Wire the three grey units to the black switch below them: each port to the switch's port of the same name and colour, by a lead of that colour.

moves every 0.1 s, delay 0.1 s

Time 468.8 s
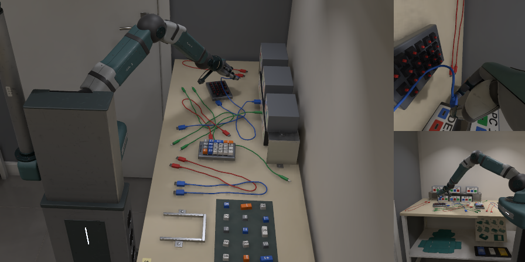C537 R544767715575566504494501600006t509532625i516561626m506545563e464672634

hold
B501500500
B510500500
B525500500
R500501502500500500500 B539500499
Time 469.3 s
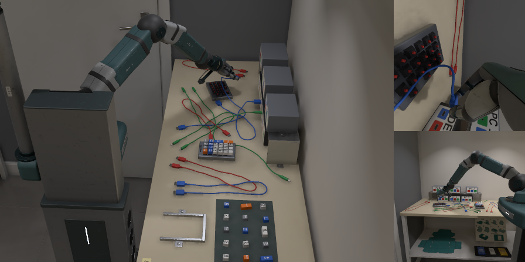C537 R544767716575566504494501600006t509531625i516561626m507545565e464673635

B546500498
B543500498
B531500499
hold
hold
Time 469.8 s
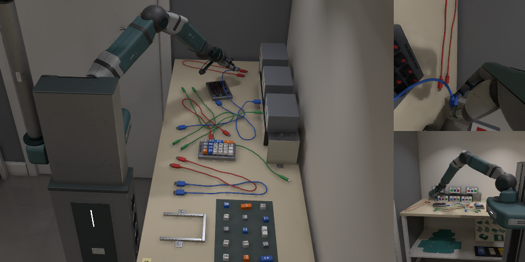C537 R545768737575566504494501600006t509531625i516561626m507545565e465672656

hold
hold
hold
hold
hold
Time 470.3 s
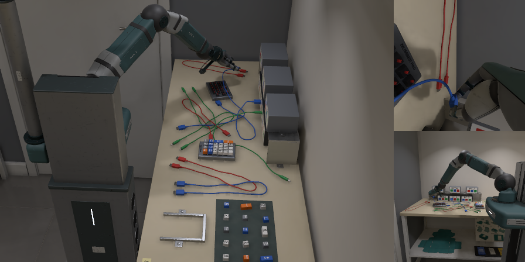C537 R545767736575566504494501600006t509531625i516561626m507545565e465672655

hold
R500501499
R503505494503502500500
R507509487506505500500
R511516478510508500500
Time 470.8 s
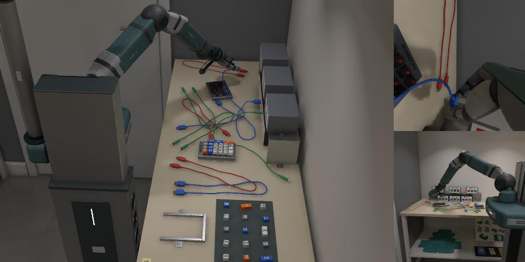C537 R546768735575566504496498600006t509531625i516561626m507545565e466673655

R516521473512509500500
R523522476510509500500
R529520483507508500500
R527515491504505500500
R522510496502503499500
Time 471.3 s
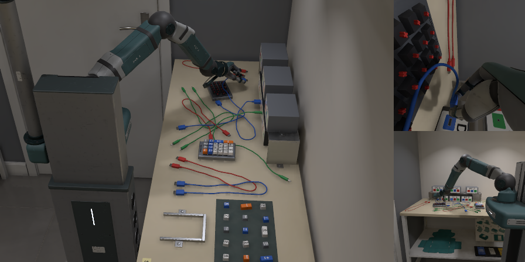C537 R555777725575566504510483598006t509531625i516561626m507545565e472679653

R512504498
hold
R501499500500500500500
hold
hold
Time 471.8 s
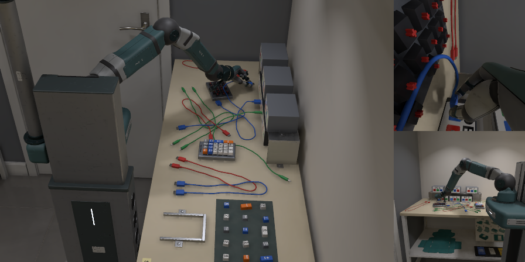C537 R561780724576565503512481597006t509531625i516561626m507545565e475684653

hold
R503499500500500498500
R506499500500500497500
R508500500500500497500
R507500500
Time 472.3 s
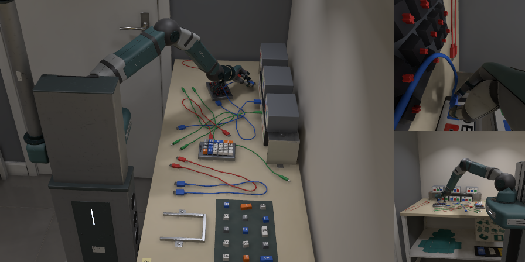C537 R563780724578563503512481598006t509531625i516561626m507545565e476685653

hold
hold
hold
R503500500501501500500
R505500500502501500500
R505500499
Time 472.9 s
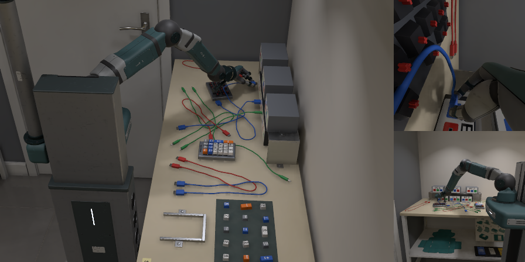C537 R564780724578562503512480597006t509531625i516561626m507545565e476686653

R504500499
R504500500
R504500500501501500500
R504500499
R505500499t503512497i502489497
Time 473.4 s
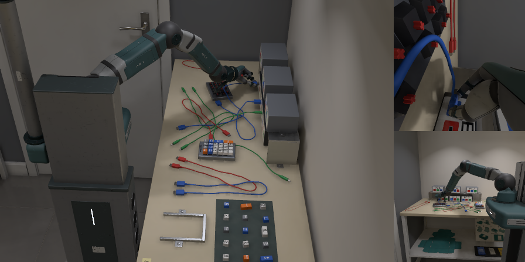C537 R566780724578562503513479597006t510531625i516561626m507545565e477687653

Rt502513497i502488497
Rt501514496i502487496m500500499
Rt501515496i502486496m500500498
R503501499t501516495i502485495
Rt501517495
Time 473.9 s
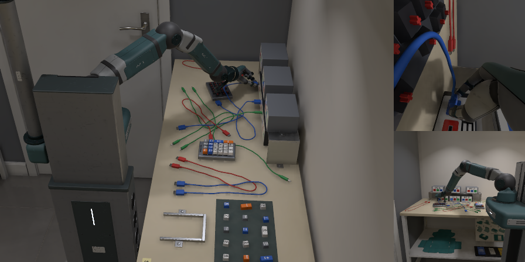C537 R567780723578562503514479597006t509531625i517560626m507545564e477688653

hold
hold
R502500500t501520493i501482493
Rt500531488i503472487m500500501
R504500500t502539482i505464480
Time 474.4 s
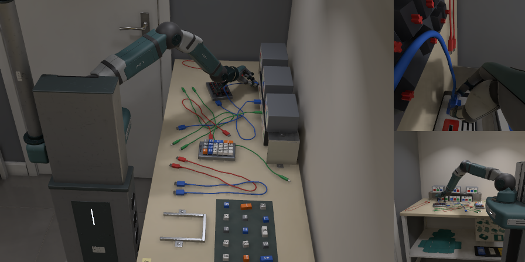C537 R567780723578562503514479597005t508532624i517560626m507545563e477688653

R506500500i506464480
R508500500t505538482m500500499
R508500499t517534484
Rt517519491i502489493
R501500500499500500500t512510496i500503503m500499500
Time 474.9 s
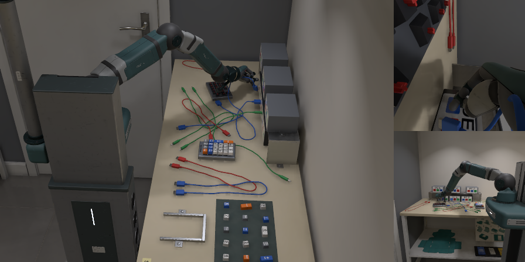C537 R569780723578562502514479597000t506558614i521527609m507546563e478689652

Rt509509496
R500500500500500500500t506482510i495524515m500497511
Rt504479510
Ri496519511
R500500500t505487506
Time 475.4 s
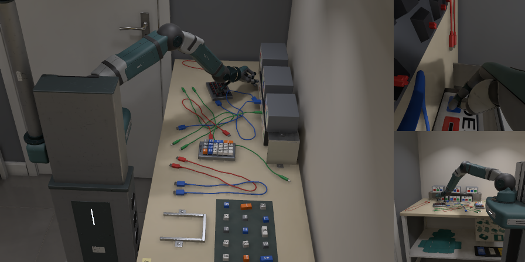C537 R569780723578562502514479597000t510554619i519538620m507544570e478689652

R497500500t505489505i499511504
R495499500500499500500t505489505i499511504
R496499500
R498500500500500500500t505496502i500507503m500500498
Rm500500497
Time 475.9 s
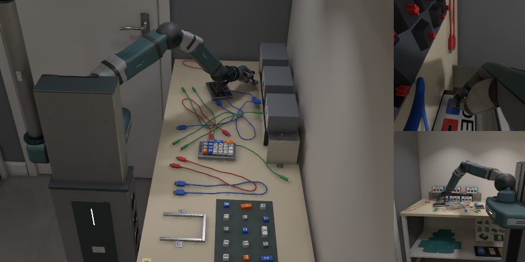C537 R568779723578562502513479597000t508549621i519540621m507543574e477688653

R500500500i501507503
Rt504490502i500511504m500499499
Rt504481503i501520506m500500502
Rt503476503i500526505m500500503
Rt503480502i500523502
Rt501490500
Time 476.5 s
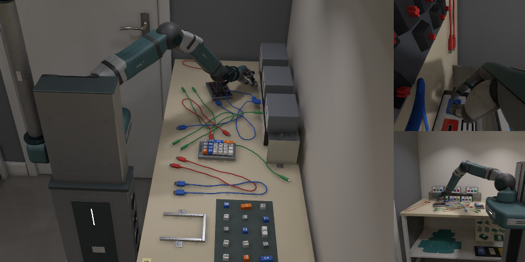C537 R568780723578562502514479597007t511531624i520561627m507543573e477688653

Rt502496500i499505499
Ri498502500
hold
R496499500t501500500i498500500
R491499500500499500500i498499500
R489498500
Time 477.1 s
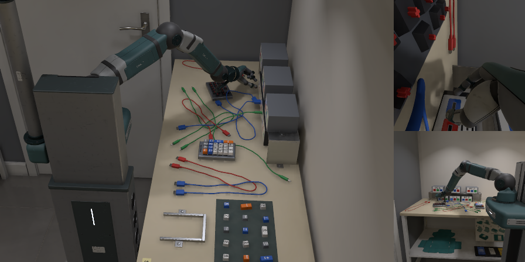C537 R567779723578562503513479597017t513524624i517570626m507544574e477688653

R490498500500499500500
R494499501t501500501i499500500
hold
R499500500t501500500
hold
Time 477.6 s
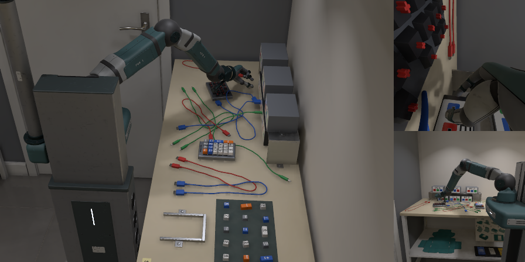C537 R563779724578562504512479597017t514524625i516569626m507544574e476685653

hold
hold
hold
R496494500500499500500
R490486501
R483478501500498500500
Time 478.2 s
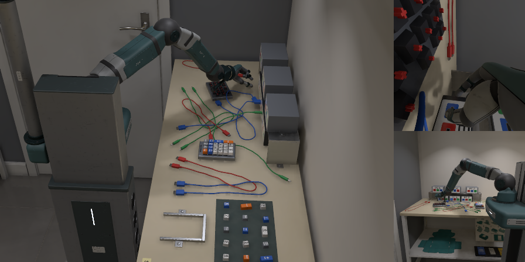C537 R561776724578562504511479597017t515524624i515569626m507544574e474682653

R480476501500498500500
R481478500500498500500
R485483500500498500500
R492491500
hold
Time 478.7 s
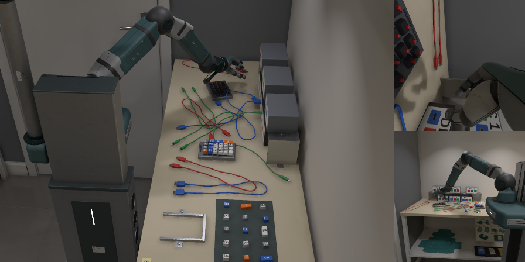C537 R553767724578562507508479597017t515524624i515569626m507544574e469672651

R500500500
hold
R500499500500500501500t501504500i500495499
R502499496498502505500
R504500492497504510500t500501500i500498500
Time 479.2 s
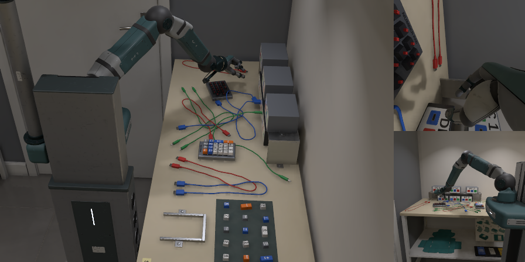C537 R553767724578563506509479597014t515526624i515567625m507544574e469672651

R507500486495506516500t500509498i501491498m500500499
R509501482494509521500t500501500i500499500m499500500
R510503480493511523500t501510497i501490497m500500499
R509507481493511522500t500497501i499503501m500500501
R506514487495508515500t501506498i501494498m500500499
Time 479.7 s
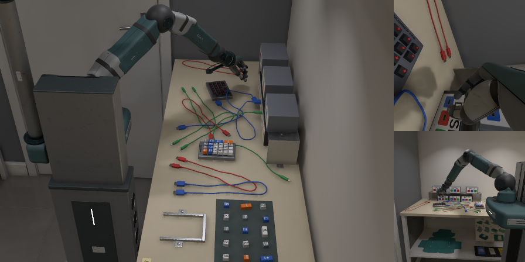C537 R556769714550586488528497596002t516534623i516559624m506543573e471670647

R503518493498504507500t499495502i499506502m500500501
R500514498
hold
hold
hold
R500509500
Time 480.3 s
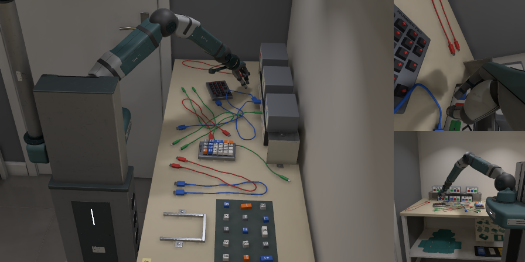C537 R557774713544588485532500595009t515529624i515564626m506544574e473673647

R500518500
R501521500
R501518500
R500515499
R499513499
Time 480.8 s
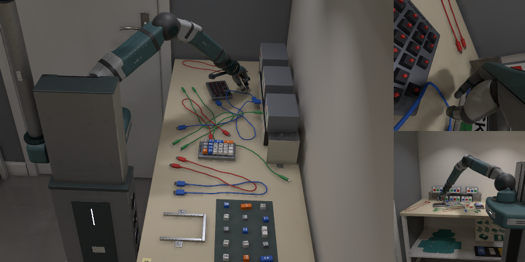C537 R557782713544588485532500595010t515529625i515564626m506544574e475678649

R500508500
hold
hold
Rt501506500i501495500
hold
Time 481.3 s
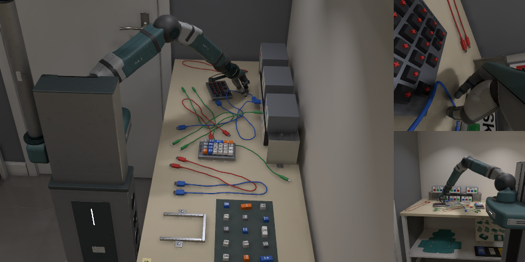C537 R557785713545588485532500595010t515529625i515564625m506544574e476680649

Rt501506500i501494500
Rt500505500i501493500
Rt500505500i501493500
Rt500505500i501492499
Rt500505500i501492499
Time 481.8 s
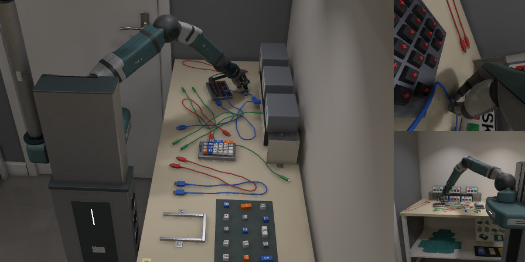C537 R557785713545588485532499595000t515537625i516558627m506544574e476680649

hold
R497503502499499500500t501514495i503483494m500500498
R493503508499496498500t503528487i506469485m500500497
R488503516499493496500t505537478i508461476m500500497
R484503524498491495500t505535479m500500497
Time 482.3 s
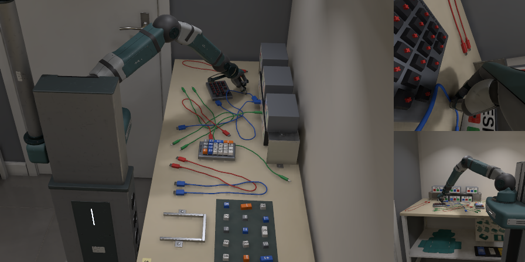C537 R556785715547587486529499596000t515543624i517551625m506544572e475680650

R483503526498490494500m500500497
R483503525498490494500m500500497
R485503521499492495500m500500497
R488503516499494497500i508463477m500500497
R493502510499496498500m500500497
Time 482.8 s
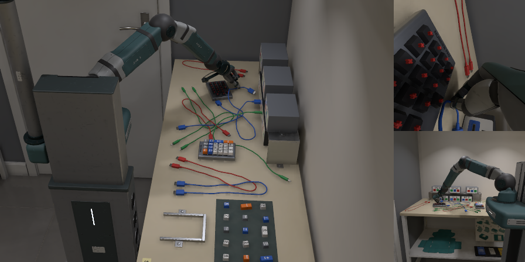C537 R549785726557582492514500599000t515543624i517551625m506544568e471681655

R496502505m500500497
R498502503t506536480m500500497
Rm500501498
Rm500501498
Ri508464476m500501499
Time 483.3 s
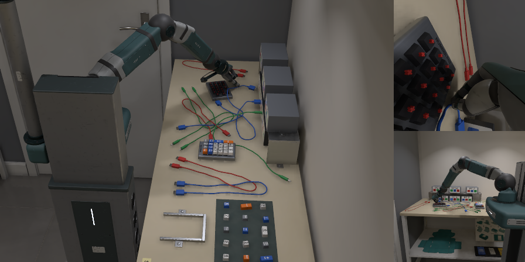C537 R548785728559581493511500599000t510545623i517549625m507544563e471682656

Rt510534481
Rt509531483i507467479m500500501
Rt508511494i502489493m500500502
Rt506480505i496525507m500499506
Rt505469506i495535507m500499507
